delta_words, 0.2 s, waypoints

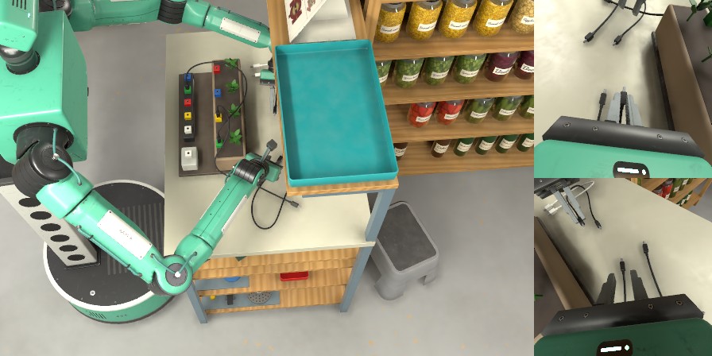R 0 1581 920, 34 71 61, 87 0 -49, 28. L 8 1599 1146, -7 74 -67, -99 0 11, 11. Base. Camera 1649, -1 88 48, 100 1 0

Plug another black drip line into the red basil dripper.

R right 0 L up 9 tipaway 0 close 11 B500500500
